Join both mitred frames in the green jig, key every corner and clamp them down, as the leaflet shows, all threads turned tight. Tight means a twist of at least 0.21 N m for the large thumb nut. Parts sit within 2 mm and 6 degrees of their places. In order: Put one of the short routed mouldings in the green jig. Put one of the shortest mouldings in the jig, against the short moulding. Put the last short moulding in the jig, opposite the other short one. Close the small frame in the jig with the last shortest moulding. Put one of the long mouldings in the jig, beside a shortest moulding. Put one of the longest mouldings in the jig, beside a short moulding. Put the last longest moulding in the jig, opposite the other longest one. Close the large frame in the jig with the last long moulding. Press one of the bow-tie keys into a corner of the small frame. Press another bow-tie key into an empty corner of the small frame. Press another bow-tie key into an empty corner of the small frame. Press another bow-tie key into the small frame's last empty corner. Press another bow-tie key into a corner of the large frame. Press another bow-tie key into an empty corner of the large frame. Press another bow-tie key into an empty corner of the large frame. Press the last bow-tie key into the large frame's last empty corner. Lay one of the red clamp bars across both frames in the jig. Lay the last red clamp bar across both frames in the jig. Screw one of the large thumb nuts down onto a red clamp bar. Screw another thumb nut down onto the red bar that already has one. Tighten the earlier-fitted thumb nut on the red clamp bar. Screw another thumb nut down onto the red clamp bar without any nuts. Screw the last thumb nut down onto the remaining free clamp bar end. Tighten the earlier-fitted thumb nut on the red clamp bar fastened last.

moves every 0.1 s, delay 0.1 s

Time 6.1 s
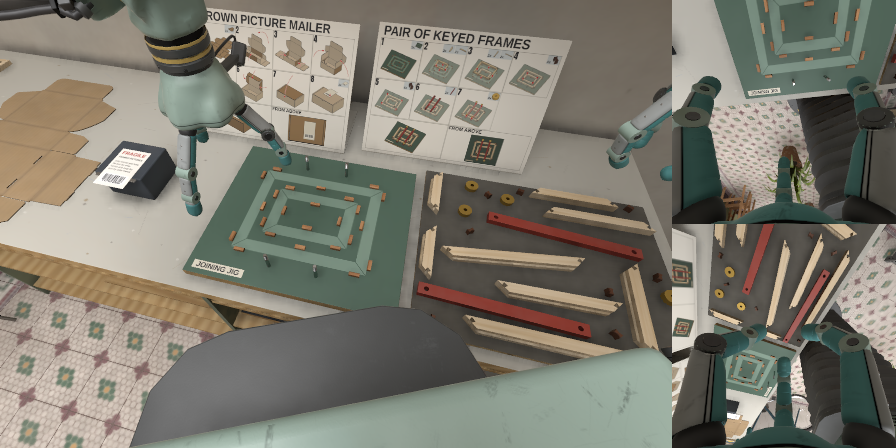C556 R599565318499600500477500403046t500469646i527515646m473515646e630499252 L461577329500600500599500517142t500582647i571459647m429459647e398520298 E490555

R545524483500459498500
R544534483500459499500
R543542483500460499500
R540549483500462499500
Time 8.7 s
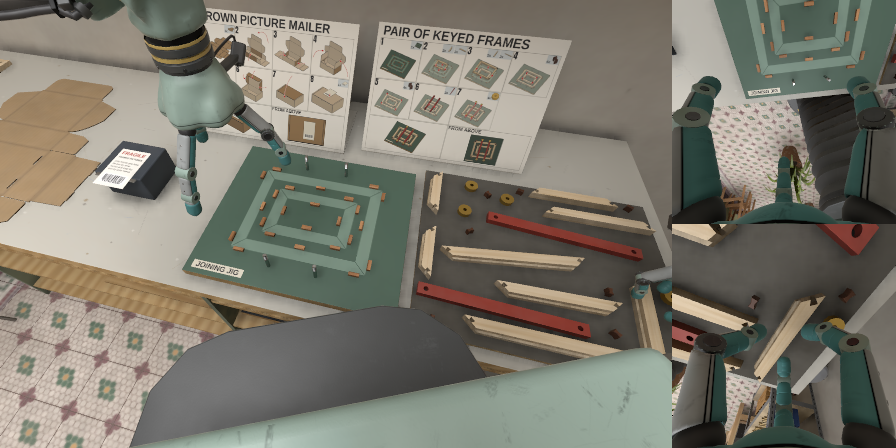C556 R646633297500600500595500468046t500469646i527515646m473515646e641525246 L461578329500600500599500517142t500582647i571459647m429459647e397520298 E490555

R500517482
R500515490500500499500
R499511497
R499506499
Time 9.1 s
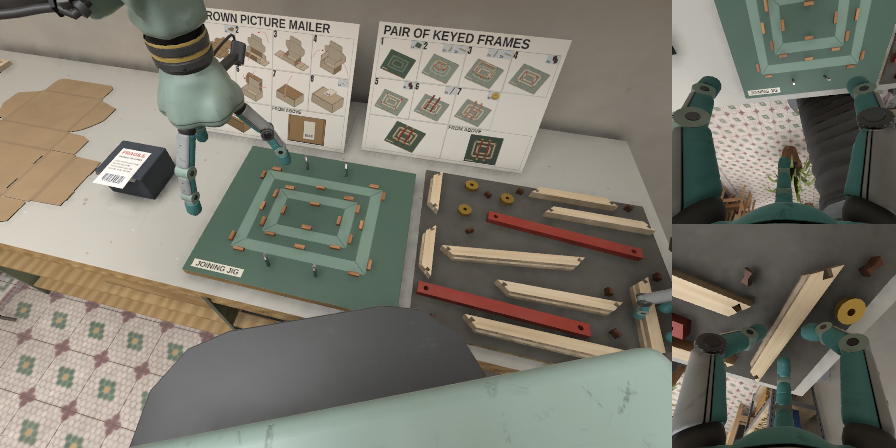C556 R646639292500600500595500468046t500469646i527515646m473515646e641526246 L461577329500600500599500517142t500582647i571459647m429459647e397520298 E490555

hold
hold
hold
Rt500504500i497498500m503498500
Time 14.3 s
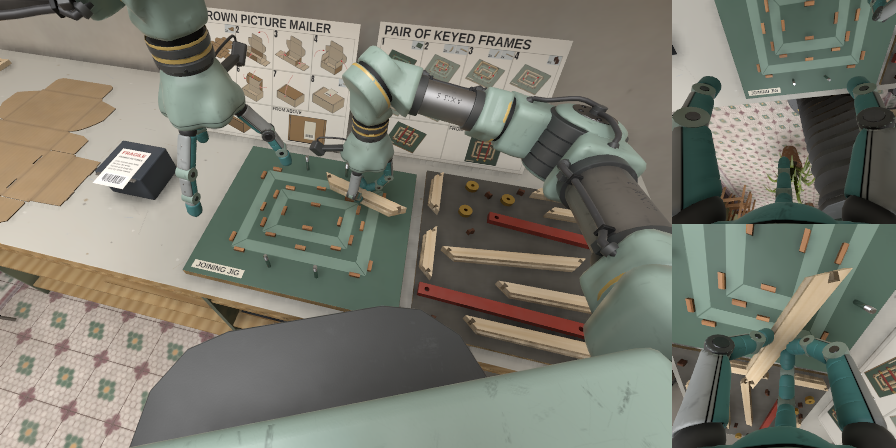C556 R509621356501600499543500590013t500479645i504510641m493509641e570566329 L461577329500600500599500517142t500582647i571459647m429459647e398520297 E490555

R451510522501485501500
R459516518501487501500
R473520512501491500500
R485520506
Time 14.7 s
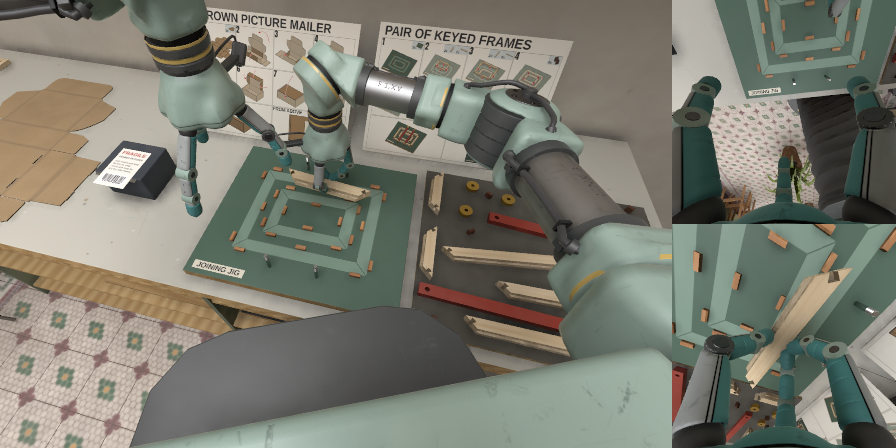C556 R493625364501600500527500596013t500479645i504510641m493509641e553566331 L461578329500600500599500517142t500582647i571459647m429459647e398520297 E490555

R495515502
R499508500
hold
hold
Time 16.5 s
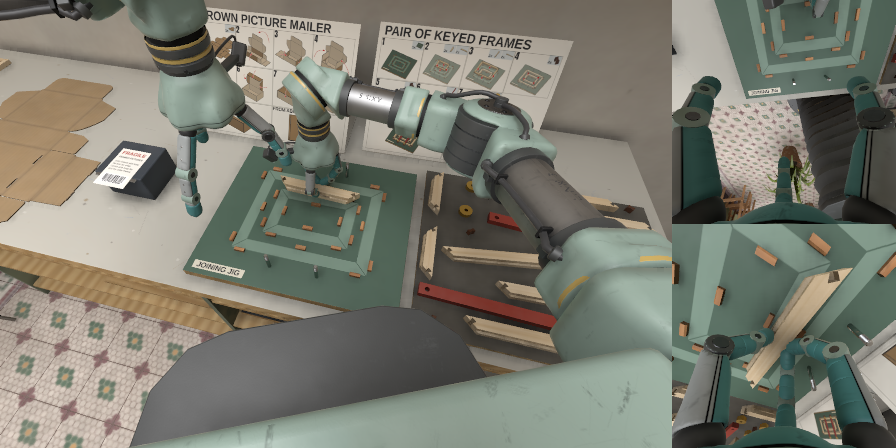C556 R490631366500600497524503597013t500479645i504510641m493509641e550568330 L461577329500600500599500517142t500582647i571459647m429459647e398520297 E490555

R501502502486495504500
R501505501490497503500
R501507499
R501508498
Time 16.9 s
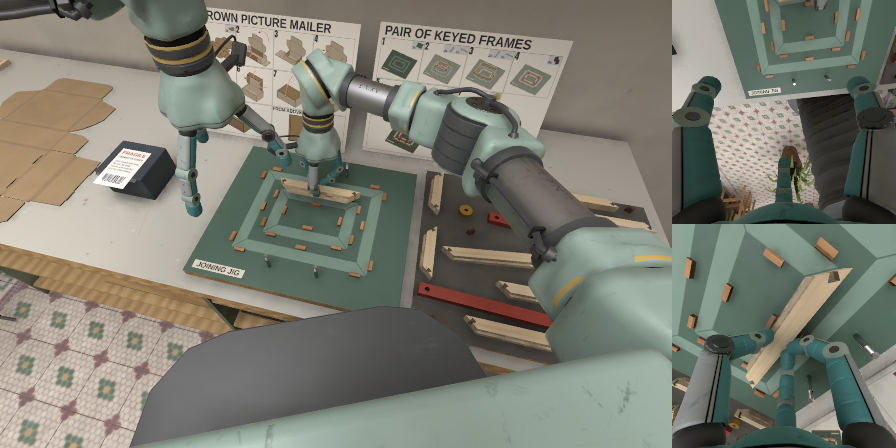C556 R490632366496598483518518597013t500479645i504510641m493509641e546568330 L461578329500600500599500517142t500582647i571459647m429459647e398520297 E490555

R501508498
R501506498
R501504499
R501501500
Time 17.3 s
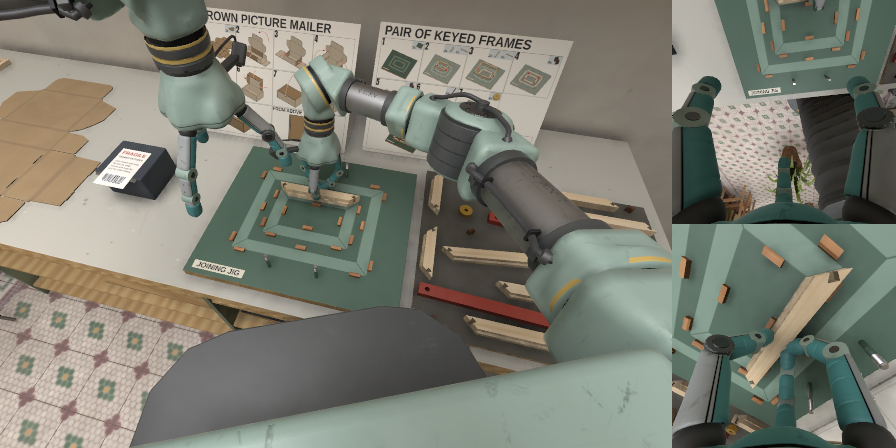C556 R490635366496598482518518597013t500479645i504510641m493509641e545569330 L461577329500600500599500517142t500582647i571459647m429459647e398520297 E490555

R501500501
R501500499503501499500
R500501498507501498500
R501502497510501498500
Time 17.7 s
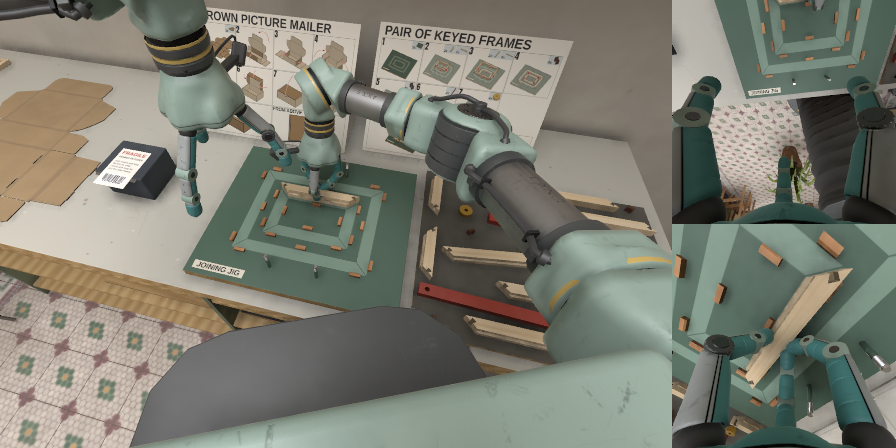C556 R490636367497599484519517597013t500479645i504510641m493509641e546570330 L461577329500600500599500517142t500582647i571459647m429459647e398520297 E490555

R501502497510500498500
R501501498
hold
hold
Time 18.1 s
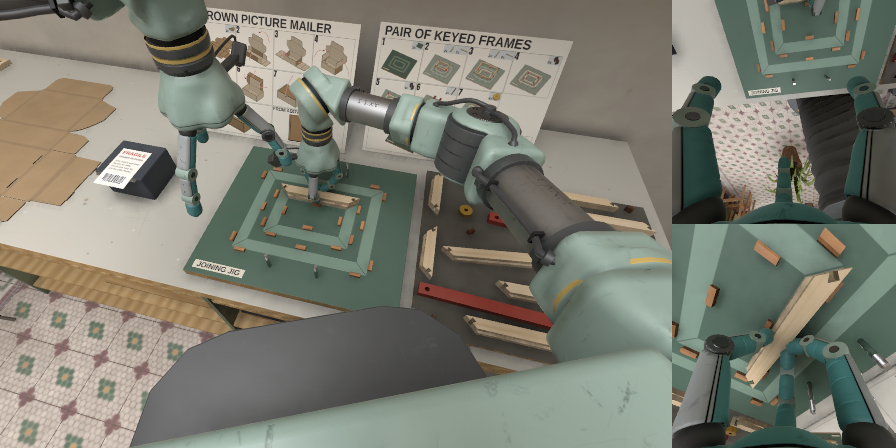C556 R490637366499600493519507598013t500479645i504509641m493509641e549571330 L461577329500600500599500517142t500582647i571459647m429459647e398520298 E490555

R501499499
hold
hold
hold
hold
R500499499
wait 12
Rt500515494i489490491m512490492
Rt500499500i499500500m501500500
Rt500499500i501501500m499501500
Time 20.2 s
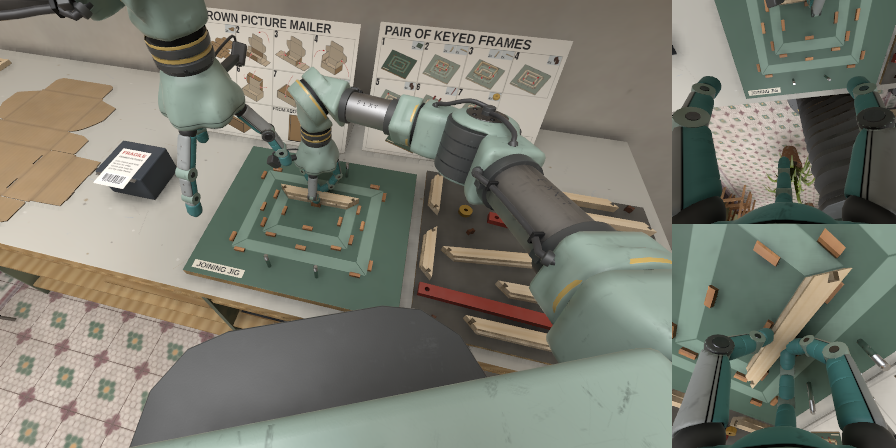C556 R490637366499600493519507598013t500478645i504510641m493509641e549571330 L461577329500600500599500517142t500582647i571459647m429459647e398520298 E490555

R500499499t500497500i502501500m498501500
Rt500497500i503501500m497502500
Rt500492500i512505502m491504502
Rt500490501i517505504m487504504
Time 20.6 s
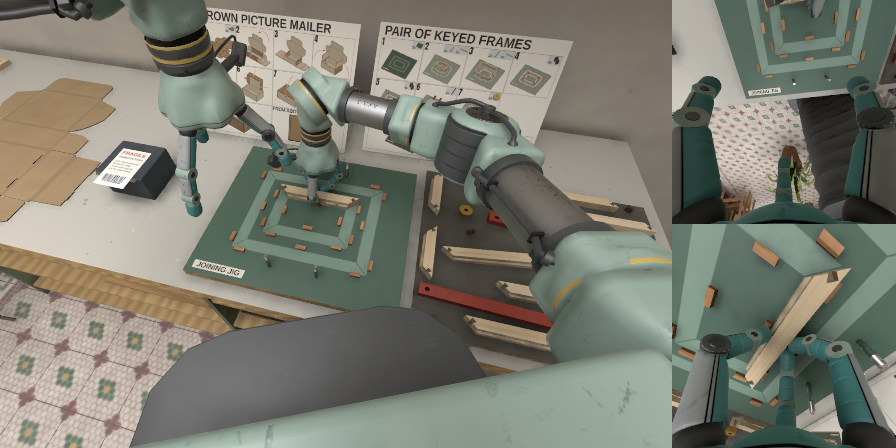C556 R490637366499600493519507598022t500474645i509512642m488512642e548571330 L461578329500600500599500517142t500582647i571459647m429459647e398520297 E490555

Rt500490501i516504504m487503504
Rt500497501i511502503m491502503
Rt500503500m494501501
R501492499i503500501e497500500
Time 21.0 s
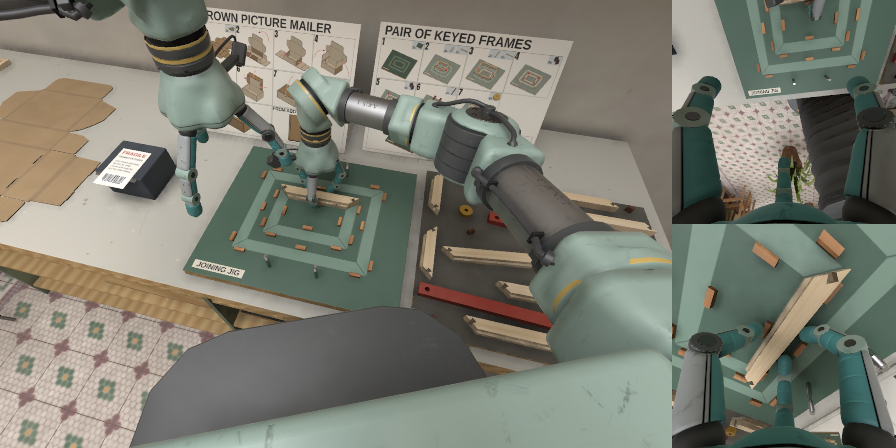C556 R490637366499600493519507598045t500466646i525516646m476515646e549571330 L461577329500600500599500517142t500582647i571459647m429459647e398520297 E490555

R501481499i502500500
R506469499500503500500t500501500
R514459500501509499500m499500501
R528462500501518499500
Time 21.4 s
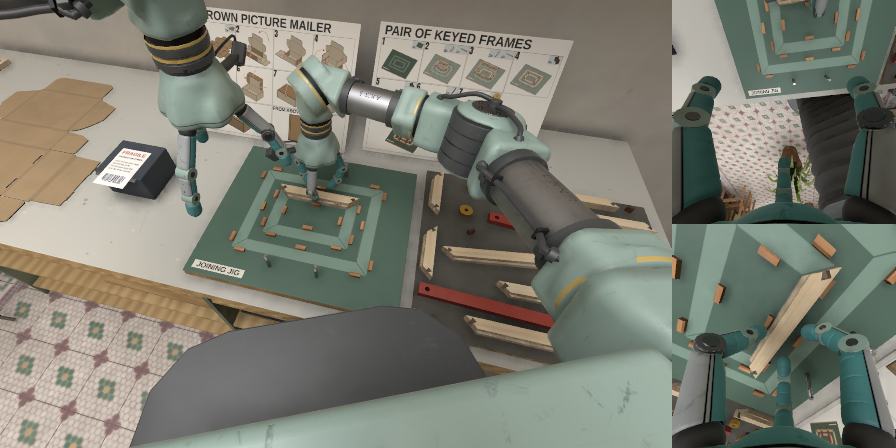C556 R492629366499600494523506597045t500469646i526516646m474515646e551567331 L461577329500600500599500517142t500582647i571459647m429459647e398520297 E490555

R543472500501527498500
R555486501500534498500e546501496
R560494501500537498500e549507492
R561498501501538498500e547510490
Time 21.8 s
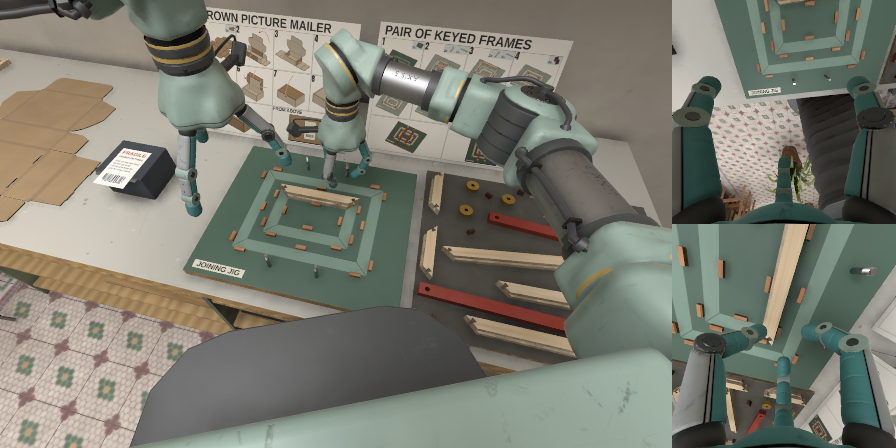C556 R507622367499600495555505583046t500469646i526516646m473515647e567565330 L461577329500600500599500517142t500582647i571459647m429459647e398520297 E490555

R561498502501538498500e546508488
R560499501501538498500e544507486
R560498502501538498500e541506485
R560499501501538498500e541501484
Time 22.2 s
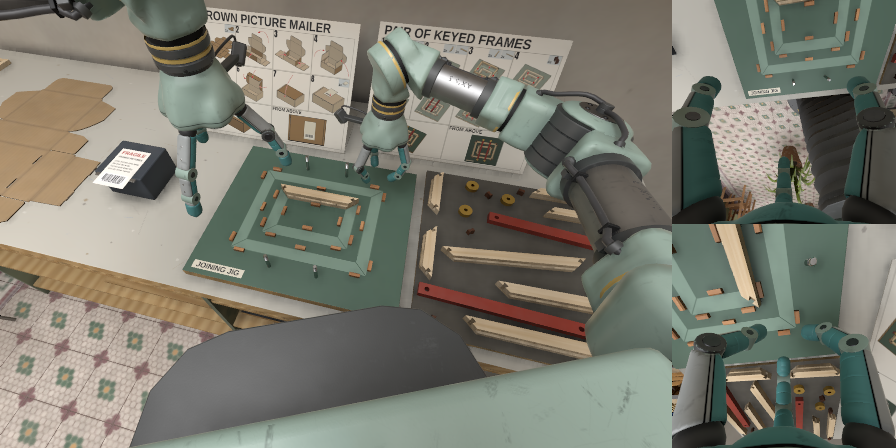C556 R528622368499600497586502551046t500469646i526516646m473515647e583568325 L461577329500600500599500517142t500582647i571459647m429459647e398520297 E490555

R560498502501539498500e540498483
R560499501501538499500
R560500501501538499500
R556505501501536499500
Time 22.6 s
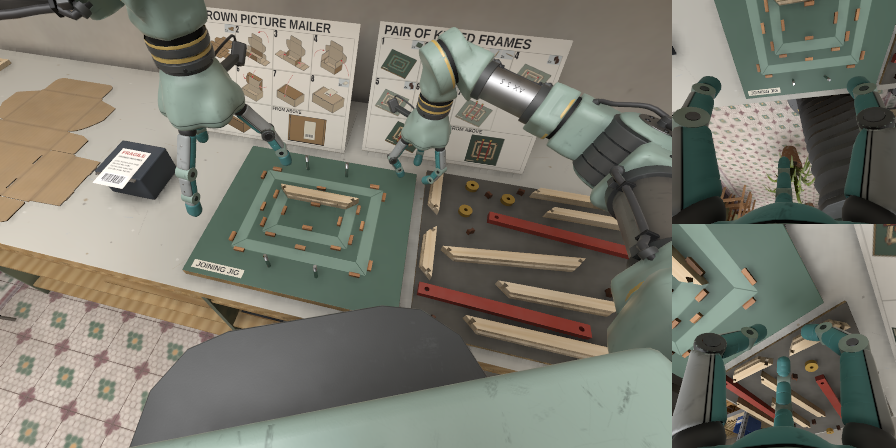C556 R548622369499600498600501508046t500469646i526516646m473515647e597567319 L461577329500600500599500517142t500582647i571459647m429459647e398520297 E490555

R549512501501531499500
R536518500501523499500
R521521500501514499500
R509517499
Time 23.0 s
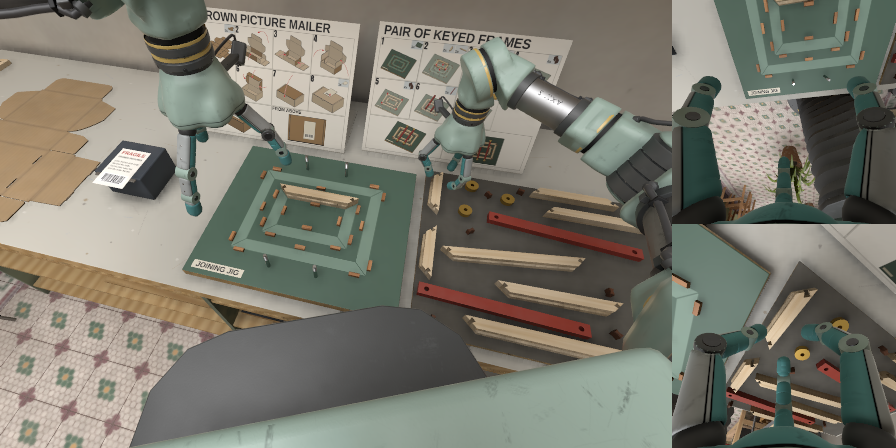C556 R562628370500600499597500477046t500469646i526516646m473515647e604570313 L461577329500600500599500517142t500582647i571459647m429459647e398520297 E490555

R502511499
hold
hold
hold
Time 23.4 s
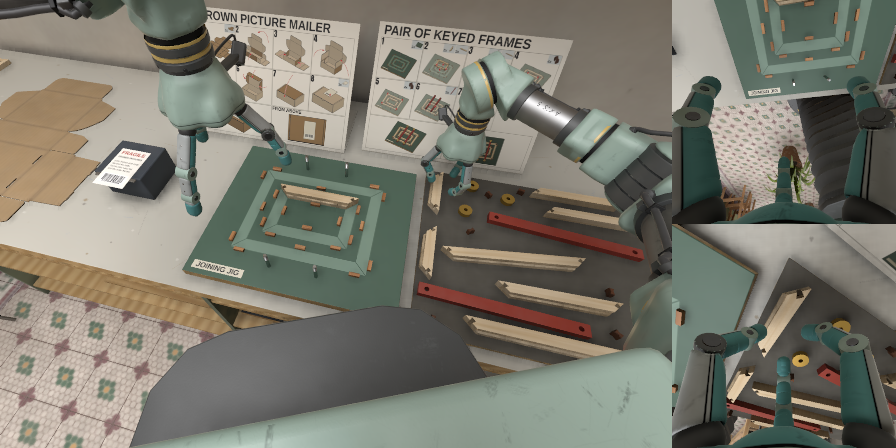C556 R563631370500600500597500475046t500469646i526516646m473515647e604572312 L461577329500600500599500517142t500582647i571459647m429459647e398520297 E490555

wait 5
R498498499
hold
R498498499
hold
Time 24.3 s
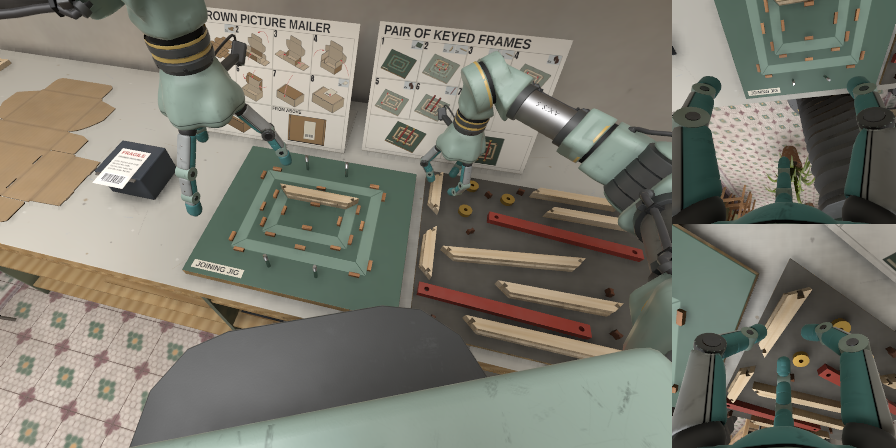C556 R563631370500600500597500475046t500469646i526516646m473515647e604572313 L461577329500600500599500517142t500582647i571459647m429459647e398520297 E490555

hold
R497505499500501500500
R495512500500502500500
R495518500
R496518500501502500500
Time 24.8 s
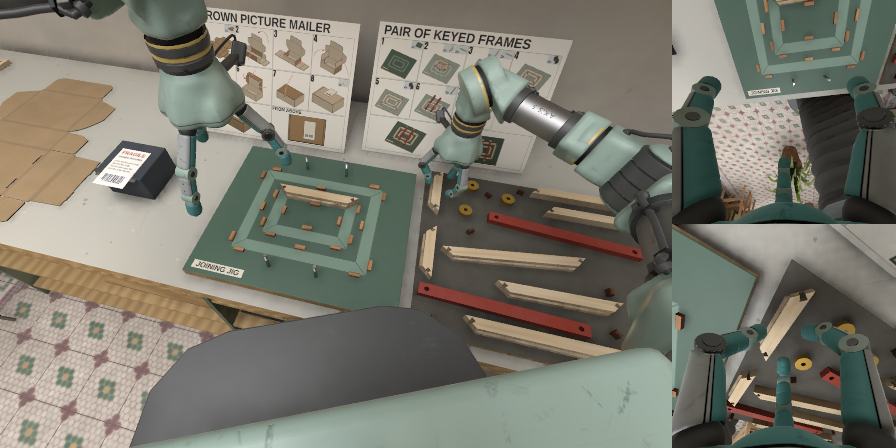C556 R562634370500600500596500474046t500469646i526516646m473515647e603574313 L461577329500600500599500517142t500582647i571459647m429459647e398520297 E490555

R498516499
R499512498
R499507498500500500500
R499503498
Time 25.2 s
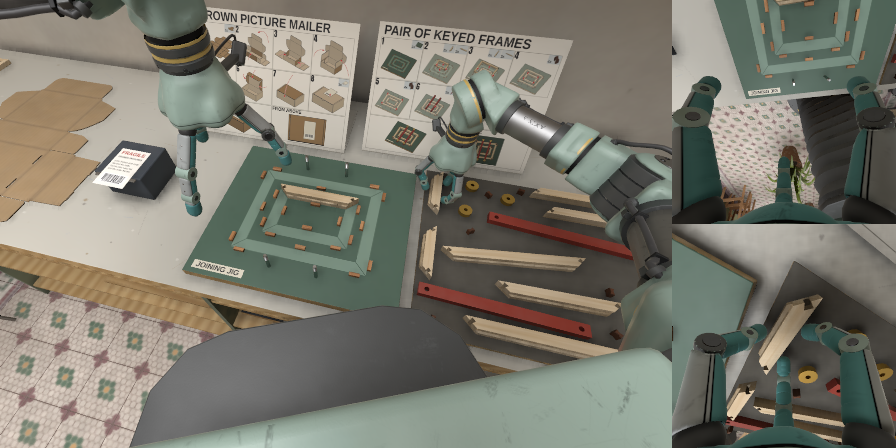C556 R562639370500600500596500473046t500469646i526516646m473515647e602577312 L461577329500600500599500517142t500582647i571459647m429459647e398520297 E490555

R499500499
hold
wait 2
Rt500504500i496497500m505497499
hold
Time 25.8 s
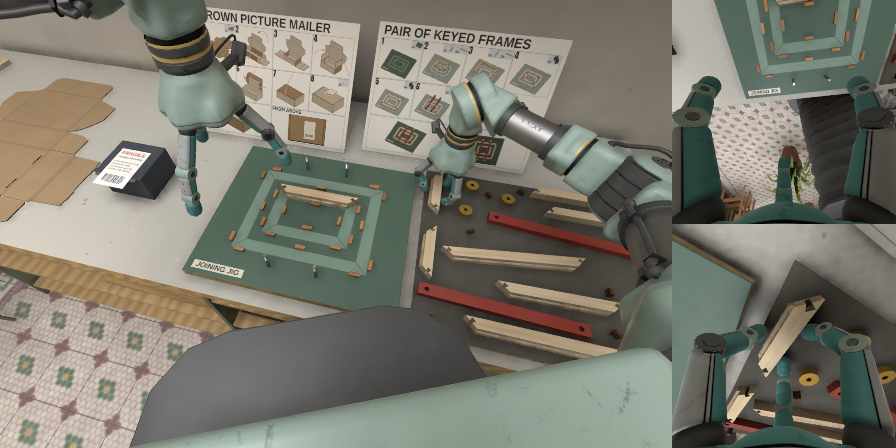C556 R561640370500600500596500473045t500469646i526516646m473515647e602577312 L461577329500600500599500517142t500582647i571459647m429459647e398520297 E490555

Rm505498500
Rt500504500i496498500m504498500
Ri496498500m504498500
Rt500504500i496498500m504498500
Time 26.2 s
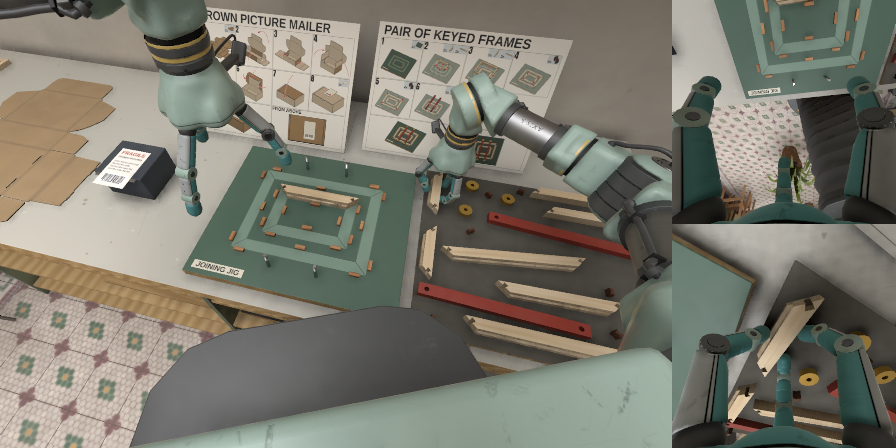C556 R561640370500600500596500473034t500475646i522513646m479512647e602577312 L461577329500600500599500517142t500582647i571459647m429459647e398520297 E490555

Rt500499500i496497500m504498500
Ri496497500m499500500
Ri496497500
Ri498499500
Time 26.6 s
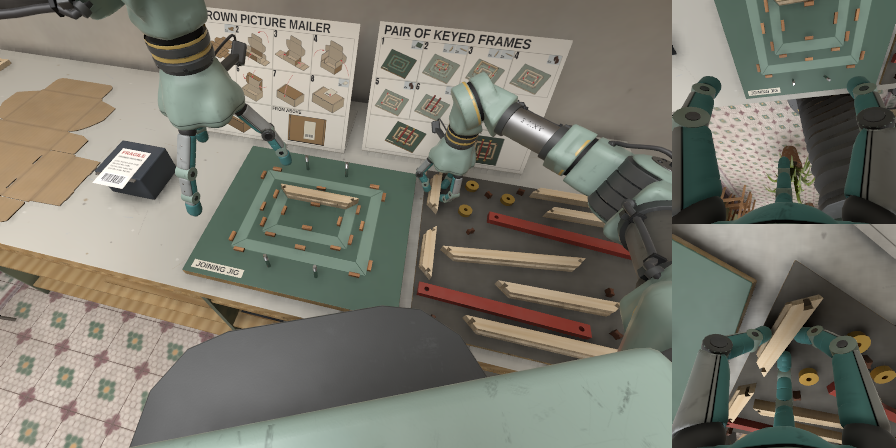C556 R561640370500600500596500473029t500474646i517511647m481511647e602577312 L461577329500600500599500517142t500582647i571459647m429459647e398520297 E490555

Rt500506498i494496497m508495497
Rm509495497
Ri496496497
Rt500506498i497496498m504496498
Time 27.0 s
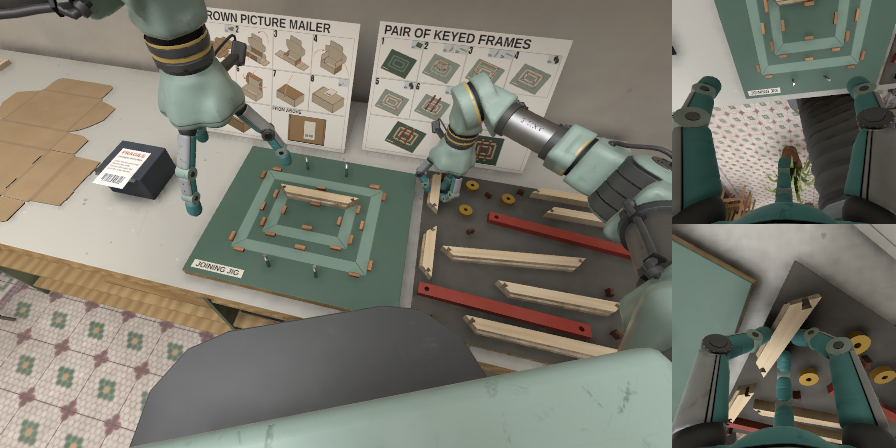C556 R561640370500600500596500473022t500476646i513509645m486509645e602577312 L461577329500600500599500517142t500582647i571459647m429459647e398520297 E490555

R500493499t500507498i497495498
R500482499t500508497i496495498m503495498
R498468498t500509497i496494497m504494498e501487504
R496456497t500510496i495493497m505493497e501482506
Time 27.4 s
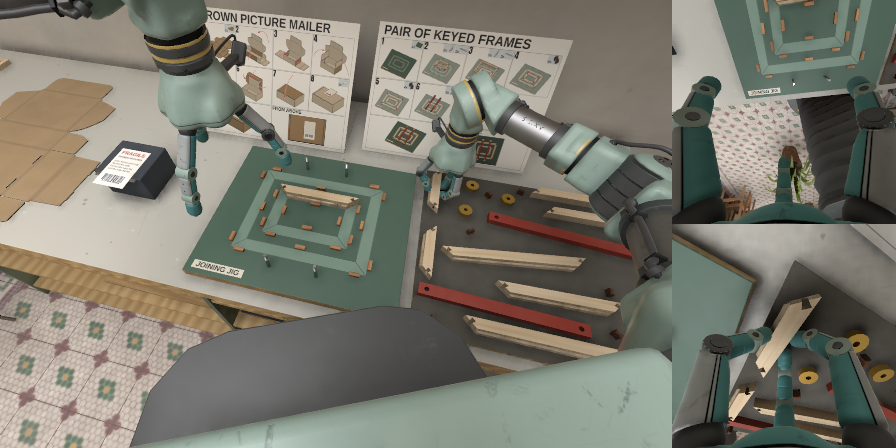C556 R562637370500600500596500473020t500476646i512509645m487509645e603575313 L461577329500600500599500517142t500582647i571459647m429459647e398520297 E490555

R487454493t500511496i494492496m505492497
R473460487t500513495i494491496m506492496
R458471481500499500500t500514495i494491496m506491496e488484513
R448482476t500515494i494490495m506490495
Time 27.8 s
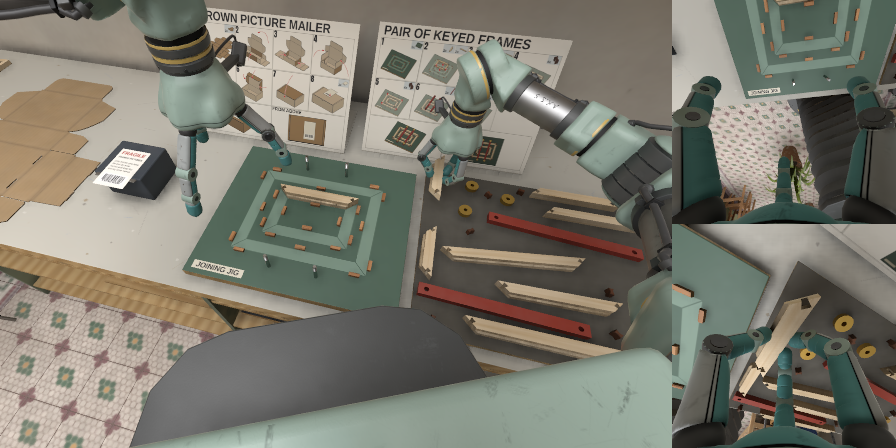C556 R556623368500600500596500473017t500476646i510508644m489508644e602569315 L461577329500600500599500517142t500582647i571459647m429459647e398520297 E490555

R444490474t500516493i494489494m506489495
R442496472499499500500t500515494i488491492m512492492
R441498472e467503517
R441499472t500517493i488491492m512490492e465502517
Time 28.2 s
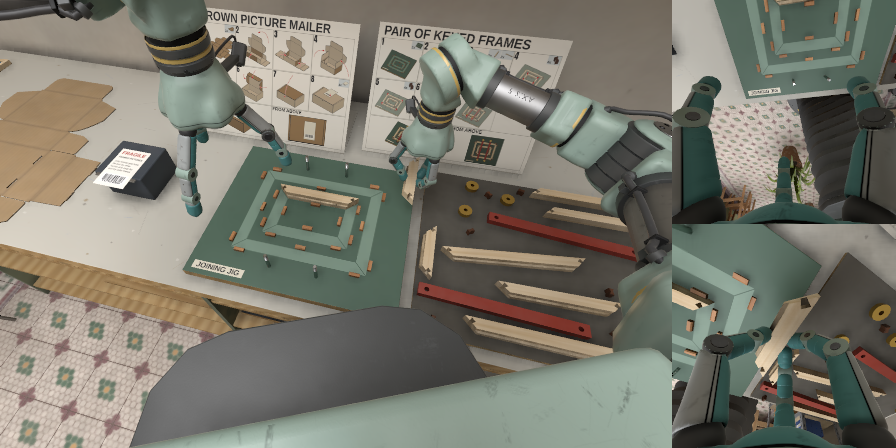C556 R538620360500600500597500474014t500476646i507507643m493508643e594569320 L461578329500600500599500517142t500582647i571459647m429459647e398520297 E490555

R442500473500499500500t500517492i489490491m510490492
R445503474500498500500t500519492i487488491m512489491e463501515
R451508477t500520491i487488490m513488490e464505512
R459515481i486488489m514488489e468510508
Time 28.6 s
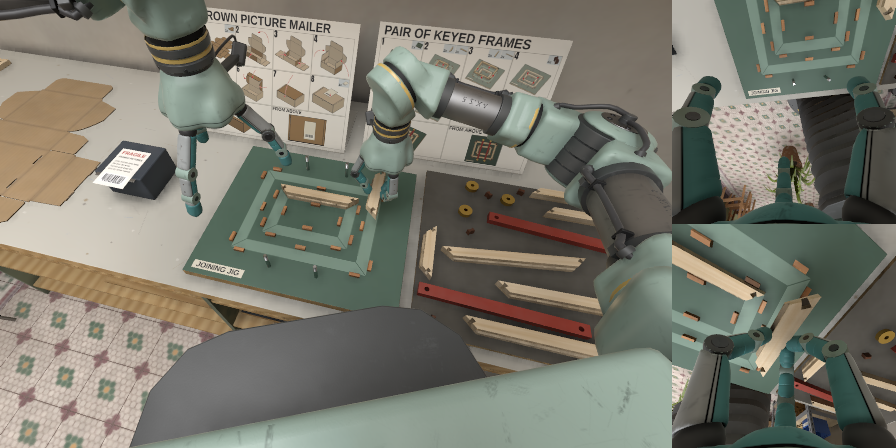C556 R518621351501600500597500476013t500477646i506508643m494508642e582569325 L461577329500600500599500517142t500582647i571459647m429459647e398520297 E490555

R470520485t500521490i485487488m515487488e476512504
R482521491500500501500t500522489i485487487e485511501
R492516495t500523489i484486486m516486487e493505500
R498510497i483485485m517486486
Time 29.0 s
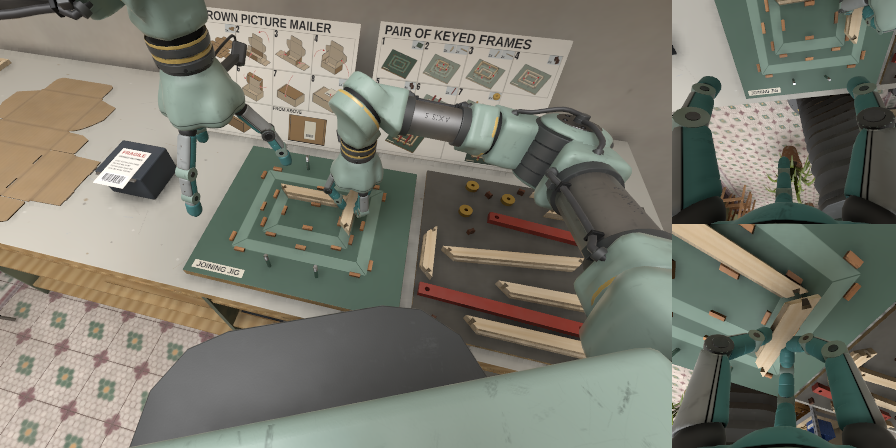C556 R509628347500600500597500476012t500477646i506508643m494508642e576572326 L461577329500600500599500517142t500582647i571459647m429459647e398520297 E490555

R500504498t500524488i482485485m517485485
Rt500525487i481485484m518485484
Ri481484483m519484484
Rt500526486i480484482m520484482
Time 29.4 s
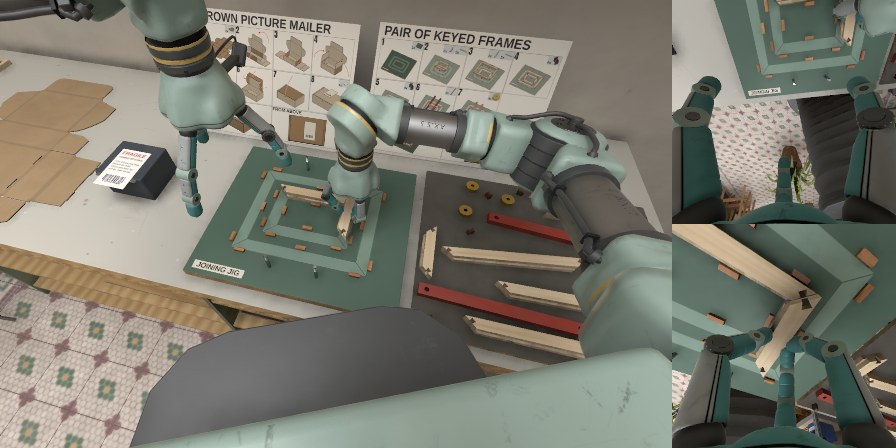C556 R508630346500600500597500476012t500477646i505508642m495508642e576573326 L461578329500600500599500517142t500582647i571459647m429459647e398520297 E490555

Rt500527485i479483481
Ri479483480m521483481
Rt500528485i478482480m522482480
Rt500529484i477482478m523482479
Rt500529483m523482478
Rt500530483i476481477m524481477
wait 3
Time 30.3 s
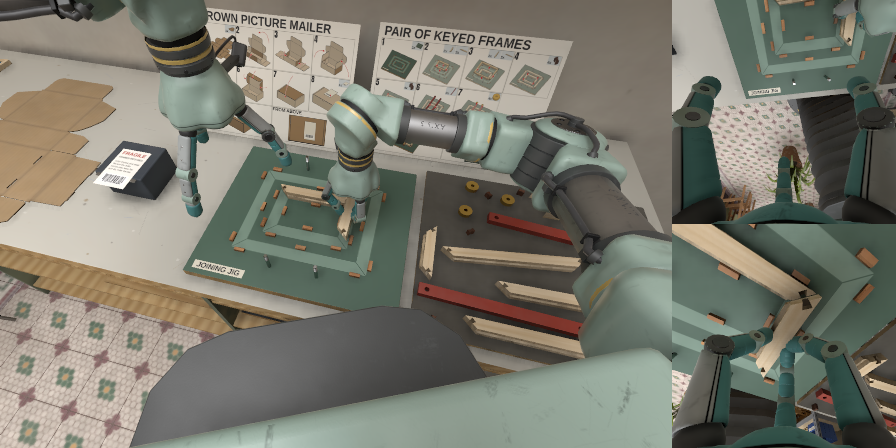C556 R508630347500600500597500476011t500478646i505508642m495508642e576573326 L461578329500600500599500517142t500582647i571459647m429459647e398520297 E490555

hold
R501499499
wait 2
R502501497502500506500
R503503496503500512500
R504505494504500516500
R505505495505500517500
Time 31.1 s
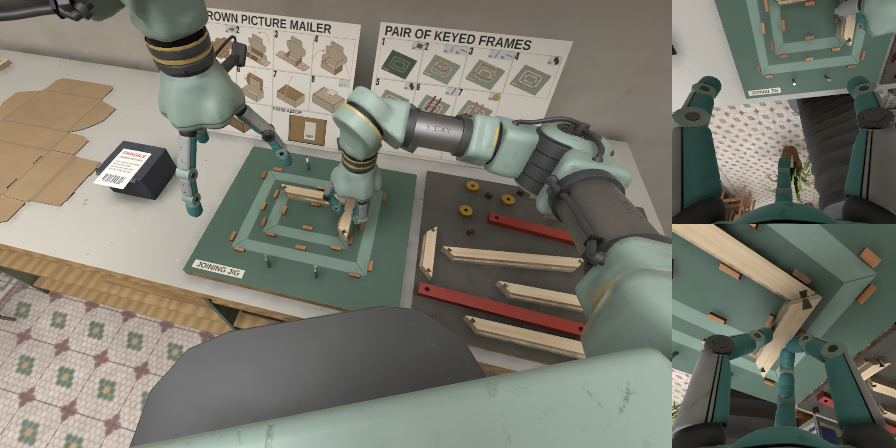C556 R509631346492600502597508476011t500478646i505508642m495508642e582577323 L461578329500600500599500517142t500582647i571459647m429459647e398520297 E490555

R503506496
R502508498502500506500
R499508499
R499508499
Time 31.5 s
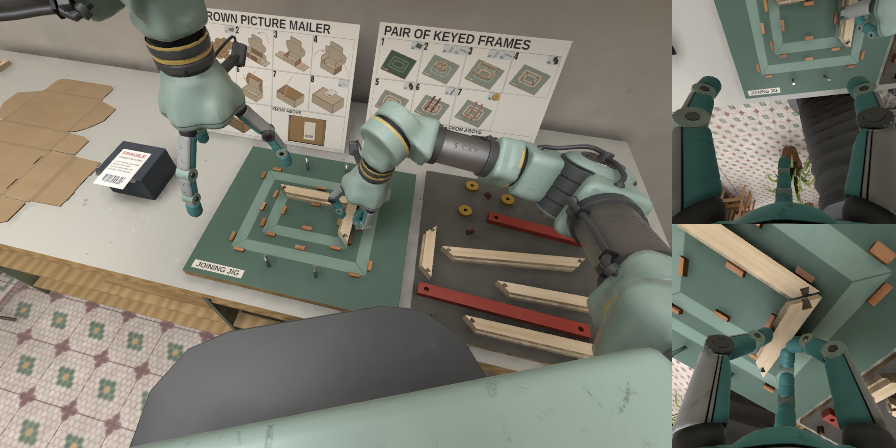C556 R509634345479598506595521477011t500478646i505508642m495508642e587582319 L461578329500600500599500517142t500582647i571459647m429459647e398520298 E490555

R499506499
R500504499i476481476
R502502499500499500500
hold
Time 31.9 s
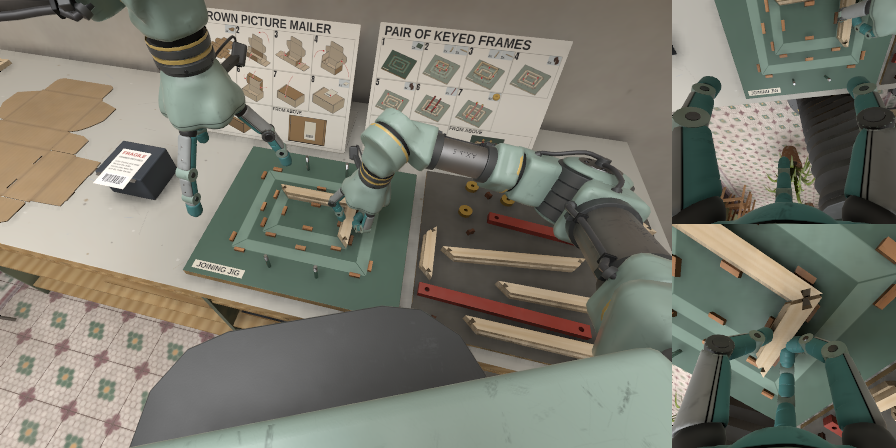C556 R509636345479598506595521477012t500478646i505508642m495508642e587583318 L461578329500600500599500517142t500582647i571459647m429459647e398520297 E490555

R502501500500499497500
R500501501499500493500
R499502501498500490500
R499502500498500490500
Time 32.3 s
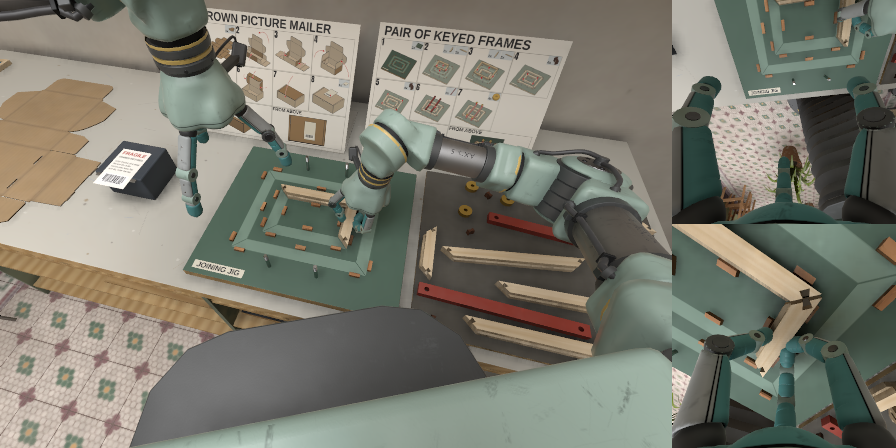C556 R509637346483598505596517478012t500478646i505508642m495508642e585581320 L461578329500600500599500517142t500582647i571459647m429459647e398520298 E490555

hold
R500500499
hold
hold
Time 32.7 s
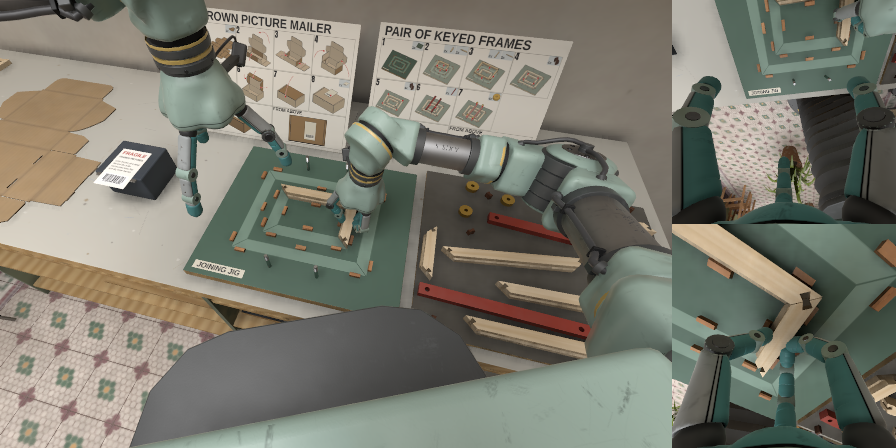C556 R509637346490599503597510477012t500478646i505508642m495508642e582580322 L461578329500600500599500517142t500582647i571459647m429459647e398520298 E490555

hold
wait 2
Rt500516493i487489490m513489490
Rt500499500i499500500m501500500
Rt500498500i501501500m499501500
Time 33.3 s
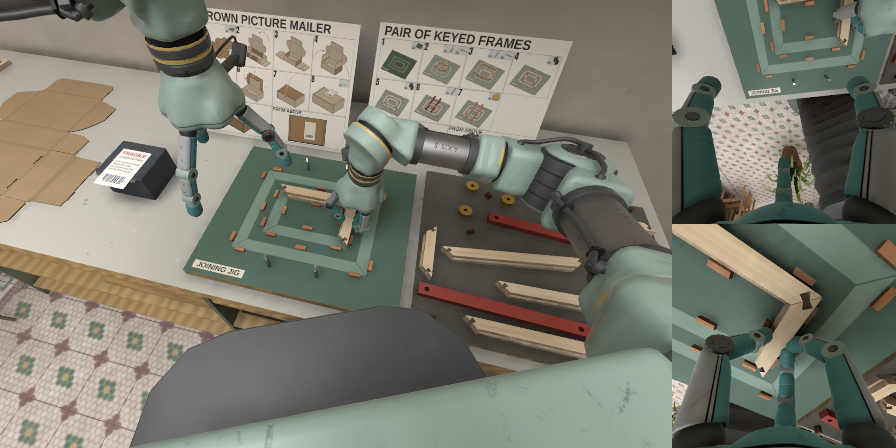C556 R509637346490599503597510477013t500476646i505508643m494508642e582580322 L461578329500600500599500517142t500582647i571459647m429459647e398520298 E490555

Rt500498500i502502500m498502500
Rt500497500i503502500m497502500
Rt500492500i512505501m489505501
Rt500489501i515506503m485506503
Rt500489501i515505503m485505503
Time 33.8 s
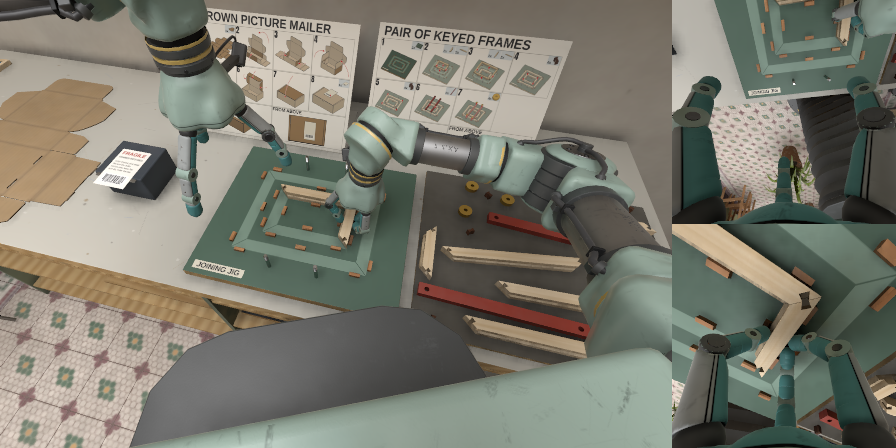C556 R509637346490599503597510477027t500470646i513512643m487512643e582580322 L461578329500600500599500517142t500582647i571459647m429459647e398520298 E490555

Rt500495500i510503502
Rt500503500i506501501m494501501
R500491499t500506500
R500479499m498500501
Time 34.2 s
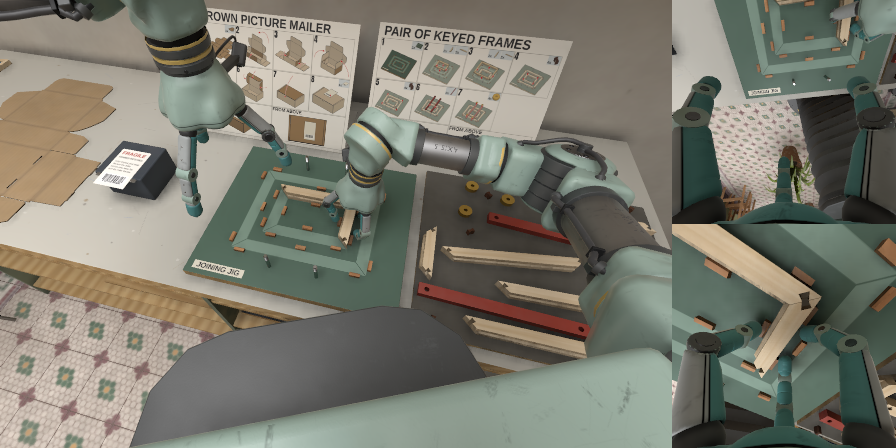C556 R509638346490599503597510477047t500465647i525515646m475515646e582580322 L461578329500600500599500517142t500582647i571459647m429459647e398520297 E490555

R507467500500502500500
R519461501499507499500
R536464504498512499500
R551474506498517499500e537487488
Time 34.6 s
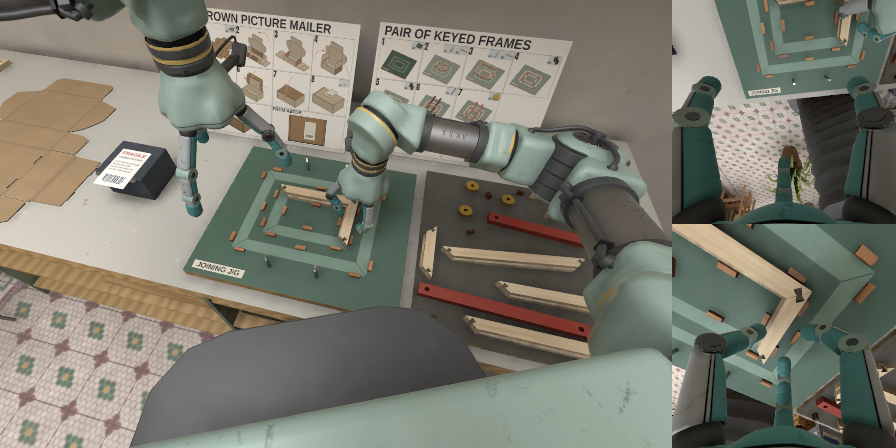C556 R513627346491600503596510473046t500469647i526515646m473516647e587572323 L461578329500600500599500517142t500582647i571459647m429459647e398520297 E490555

R561485508498521499500
R566493508498523499500
R568497508497523499500
R568498509497523499500
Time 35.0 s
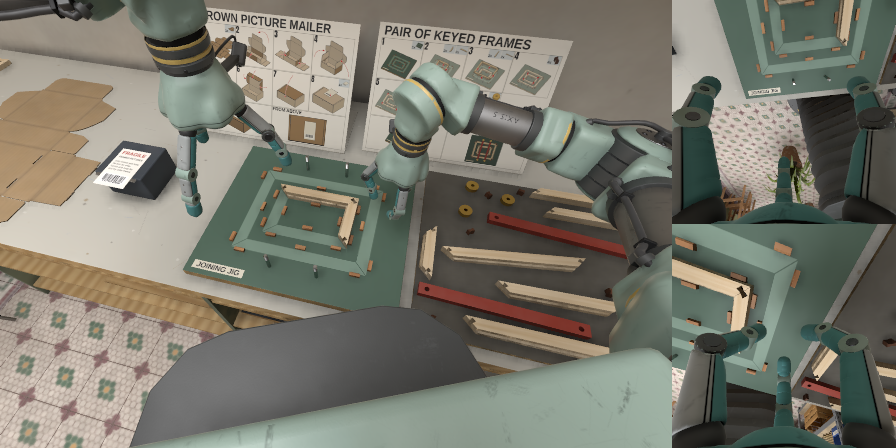C556 R533622349492600503587508451046t500469647i526515646m473516647e602570315 L461577329500600500599500517142t500582647i571459647m429459647e398520297 E490555

R568498509498523499500
R568498509498524499500
R568498509498524498500
R568498509498524498500
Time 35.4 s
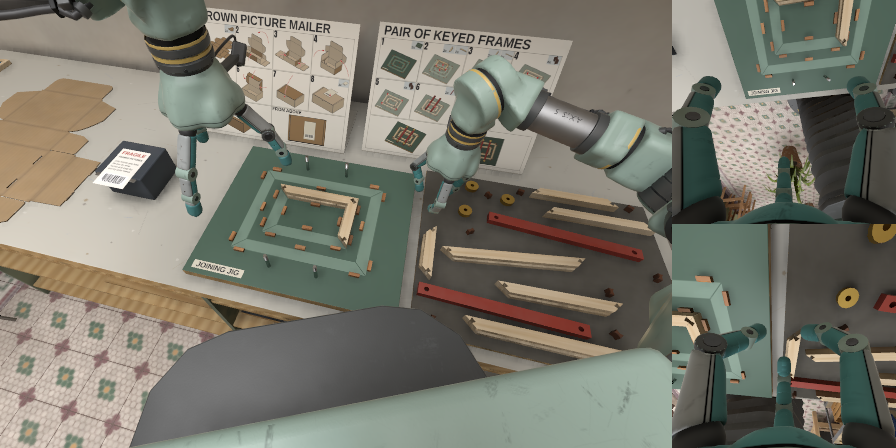C556 R556622353494600502570506429046t500469647i526515646m473516647e615567305 L461577329500600500599500517142t500582647i571459647m429459647e398520298 E490555

R568498508499523498500
R568498508499523499500
R568498509499523499500
R568498509499524498500
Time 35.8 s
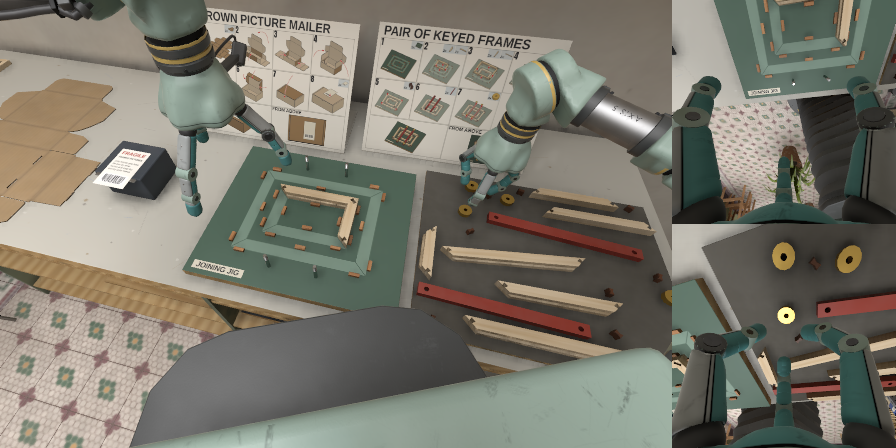C556 R580622356495600501548503412046t500469647i526515646m473516647e624564296 L461577329500600500599500517142t500582647i571459647m429459647e398520298 E490555

R568498509499524498500
R568498509499524498500
R567498509499523498500
R567498508500523498500
